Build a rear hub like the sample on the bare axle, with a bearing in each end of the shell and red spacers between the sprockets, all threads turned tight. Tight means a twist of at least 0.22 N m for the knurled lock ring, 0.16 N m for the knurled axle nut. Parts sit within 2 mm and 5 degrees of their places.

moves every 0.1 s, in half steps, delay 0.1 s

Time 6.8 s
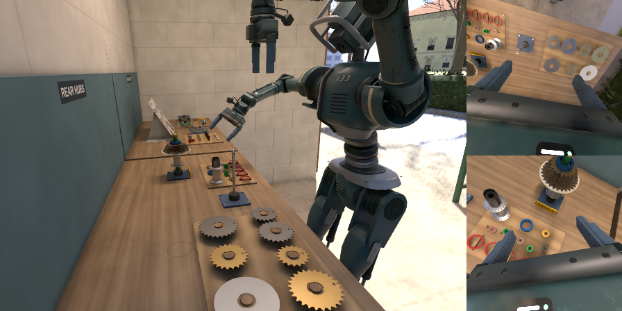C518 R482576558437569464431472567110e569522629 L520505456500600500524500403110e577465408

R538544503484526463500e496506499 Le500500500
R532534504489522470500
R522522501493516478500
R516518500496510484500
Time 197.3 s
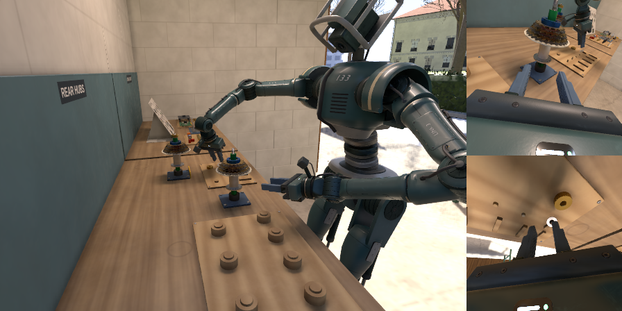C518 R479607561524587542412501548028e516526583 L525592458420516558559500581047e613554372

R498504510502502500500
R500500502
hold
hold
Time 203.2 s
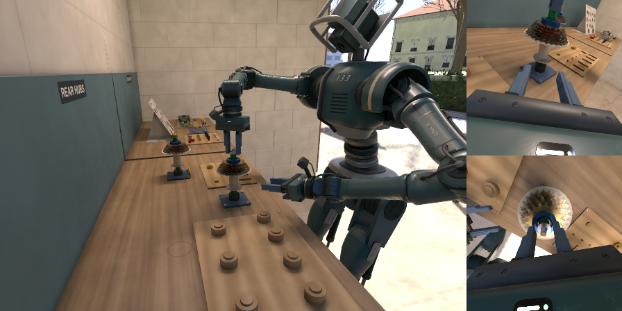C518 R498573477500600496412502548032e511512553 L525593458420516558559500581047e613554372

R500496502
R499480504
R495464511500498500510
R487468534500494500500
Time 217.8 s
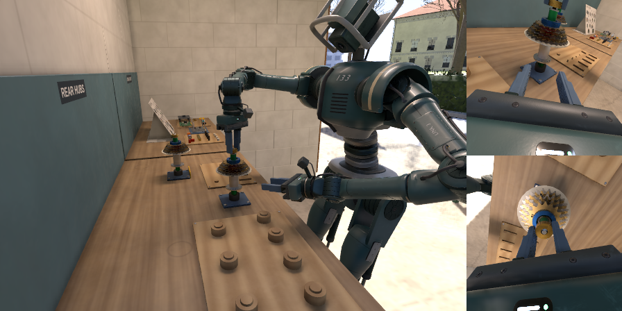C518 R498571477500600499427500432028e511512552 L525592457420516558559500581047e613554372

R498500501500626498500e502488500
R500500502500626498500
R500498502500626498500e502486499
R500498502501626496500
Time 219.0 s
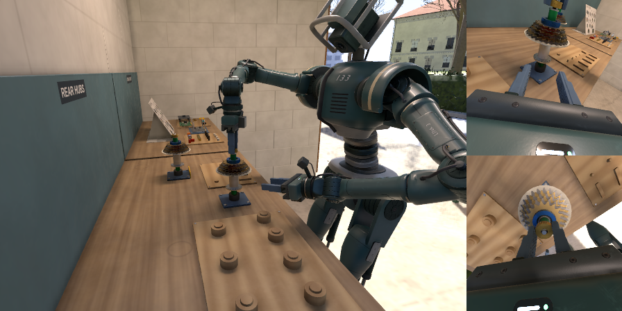C518 R498572477500600500536500593028e512505551 L525593458420516558559500581047e613554372

R500498500499624498500
R500498500499624498500e505480495
R500498500500616498500
R500498500500574498500
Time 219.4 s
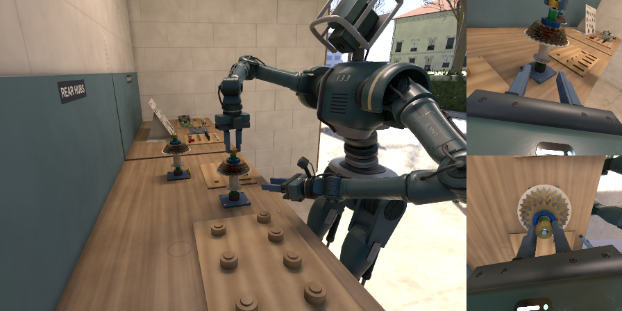C518 R498572478500600499595500531028e513501550 L525592458420516558559500581047e613554372

hold
R500498500500504500500
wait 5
R498496500
hold
hold
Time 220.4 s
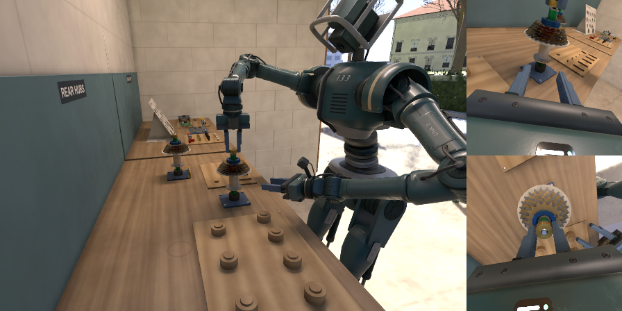C518 R498572478500600499600500510028e514499550 L525593458420516558559500581047e613554372

R500500500
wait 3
R500498500500452500511
R498496500500402500500
R498496500500378502500e495516505
R500500500500376502500
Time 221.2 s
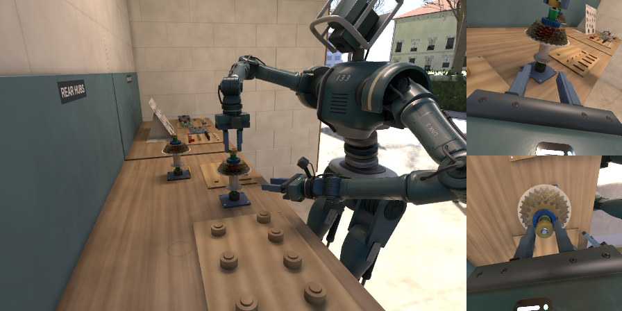C518 R498571477500600499591500542039e513501550 L525593458420516558559500581047e613554372

R502500500500376502500
R500502500500378500500e498514501
R500500500500378502500
R500500500500376502500
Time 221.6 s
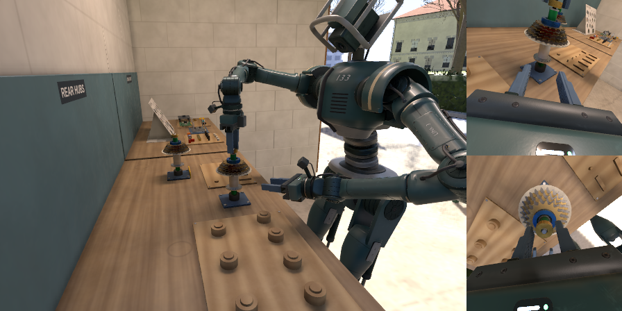C518 R498571477501600499524501597039e512505551 L525593458420516558559500581047e613554372

R500500502500376502500e496516501
R500502500500378502500
R500500500500378502500e498508500
R500500500501376502500
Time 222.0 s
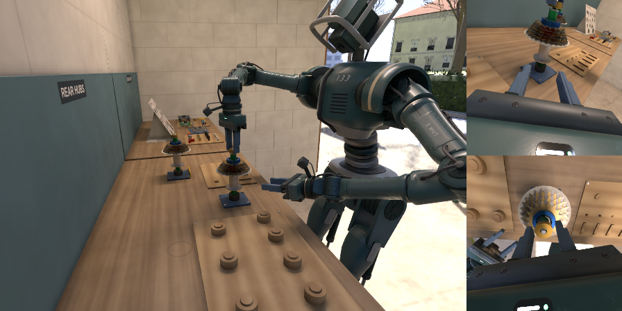C518 R498571477500600499440501580039e511508552 L525592458420516558559500581047e613554372

R500498500500376502500
R500502500500376502500e498510500
R500502500500378502500
R500500500500378502500
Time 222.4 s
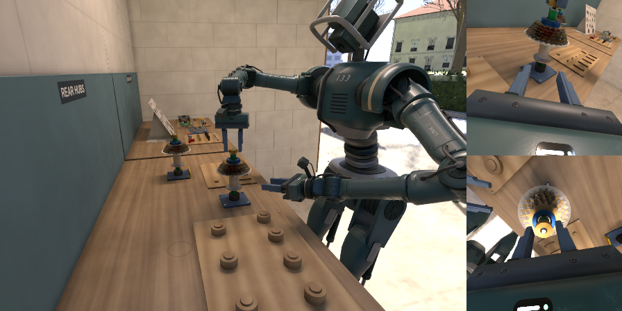C518 R498571478501600499400501503039e511510552 L525593458420516558559500581047e613554372

R500500500500376502500e498510500
R500500500500376502500
R500500500500376502500
R500500500500378502500e500506502
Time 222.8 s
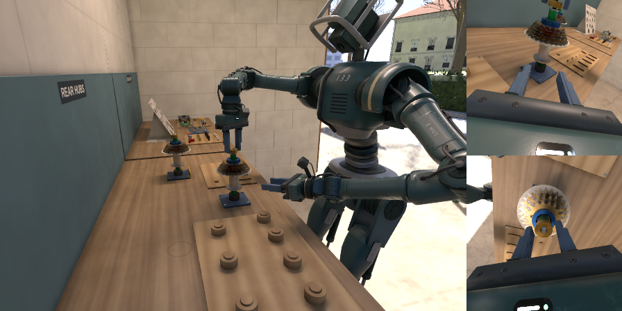C518 R498571477500600499435500424039e511512552 L525592458420516558559500581047e613554372

R500500500500378502500
R500500500500376502500
R500500500500376502500e500506502
R500500502500378502500
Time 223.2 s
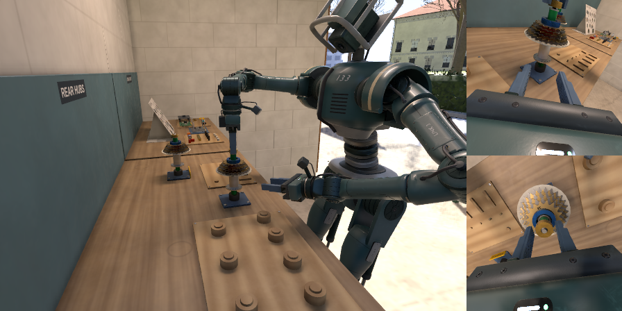C518 R498571477500600499518499402039e510515552 L525593458420516558559500581047e613554372

R500500500500378502500
R500500500500384502477e500506502
R500500500500426500500
R500500500500472500500
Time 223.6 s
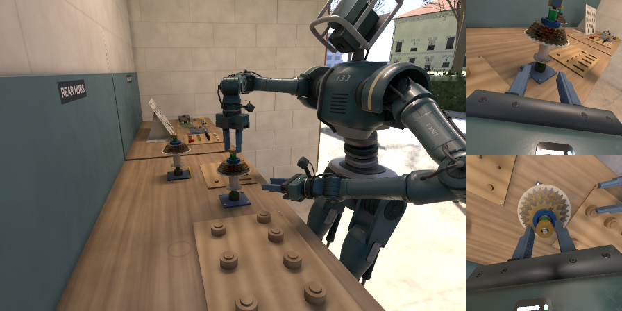C518 R498571477500600499581499442038e510516552 L525592458420516558559500581047e613554372

hold
R498500501500508500500
R498500501500550500500
R498500501500596500500e500490498
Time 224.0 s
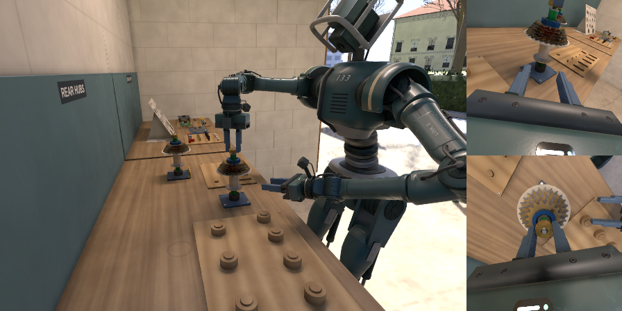C518 R498571477501600499592499460029e510516552 L525592457420516558559500581047e613554372

R498500501500620498500
R498500501500624498500
R498500501500626498500e501490502
R498500501500626498500
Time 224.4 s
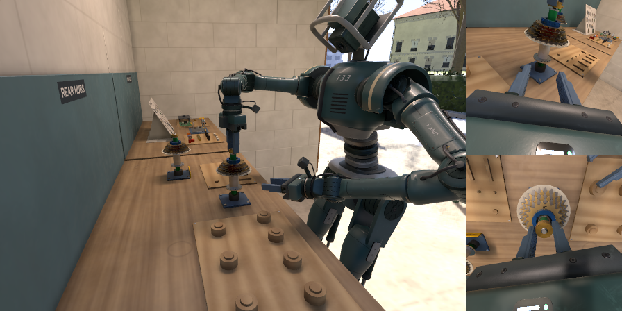C518 R498571477500600499539499408029e510515552 L525593457420516558559500581047e613554372

R498500501500626498500
R498500501500626498500e501492502
R498500501500626498500
R498500501502626499500e502486499
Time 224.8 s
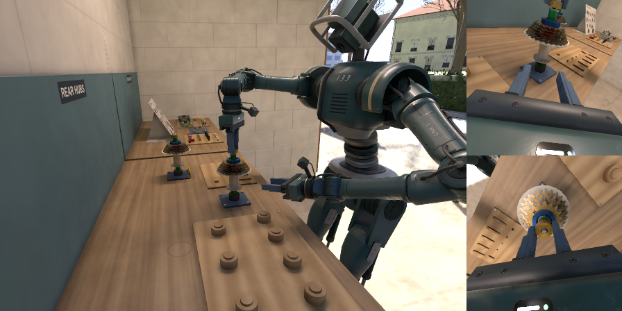C518 R498571477500600499453499412029e511513552 L525593458420516558559500581047e613554372

R498500501502626499500
R498500501500626498500
R498500501500626498500e502486499
R498500501500626498500
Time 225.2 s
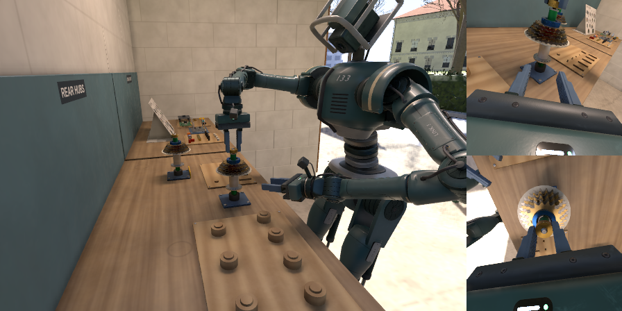C518 R498571477500600499402500481029e511511552 L525592458420516558559500581047e613554372

R498498500500626498500
R498498500500626498500e502486499
R498498500499624498500
R498498500499626498500e504482501
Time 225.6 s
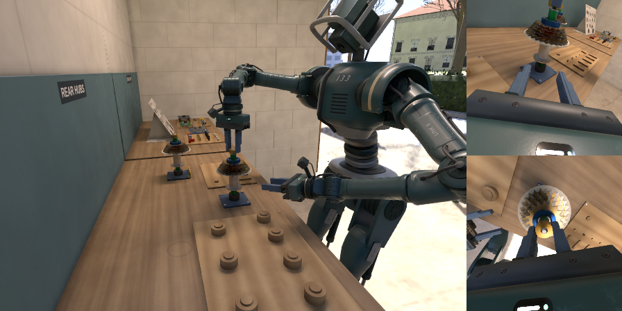C518 R498571477500600500424500565029e511508551 L525592458420516558559500581047e613554372

R498498500499626498500
R498498500499624498500
R498498500498624500500e504484501
R498498500500624500500
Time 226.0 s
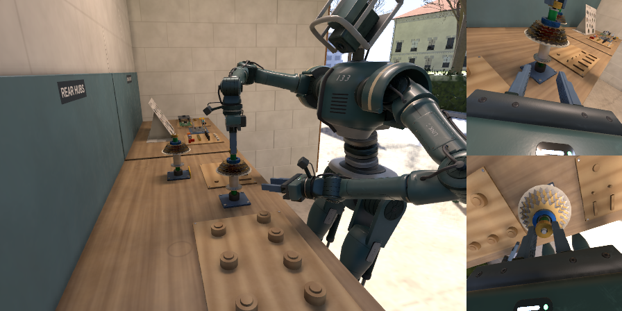C518 R498571477501600500503500600029e512506551 L525593458420516558559500581047e613554372

R498498500500624498500
R498498500500624498500e505482497
R498498500500624498500
R498498500500614500500e507476496
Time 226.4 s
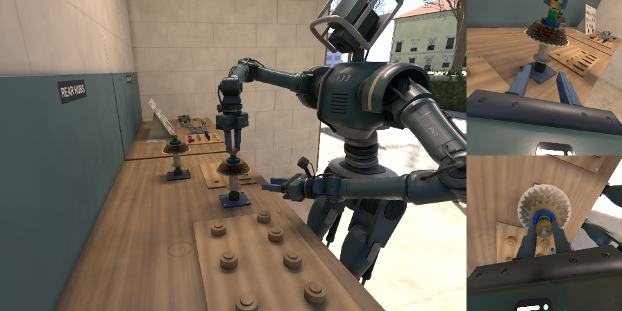C518 R498571477501600499580500560029e513503550 L525592458420516558559500581047e613554372

R498498500500574500500
hold
hold
R498498500500500500500
